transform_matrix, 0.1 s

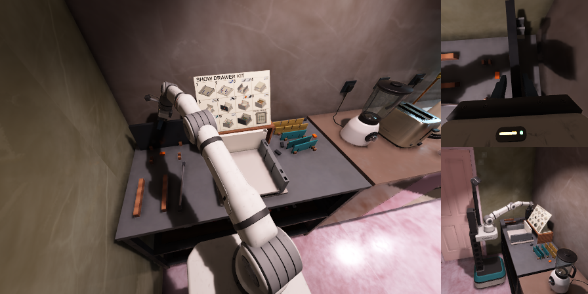R 786 319 174, 4 45 -89, 100 -1 4, 34. Base. Camera 3 133 739, 68 -15 -71, -21 -98 0
matrix: -0.011 0.999 0.039 0.786 0.891 -0.008 0.453 0.319 0.453 0.040 -0.891 0.174; gripper: 0.034
base: 0.000 0.000 0.000

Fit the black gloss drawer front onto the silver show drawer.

matrix: -0.011 0.999 0.039 0.784 0.891 -0.008 0.453 0.319 0.453 0.039 -0.891 0.174
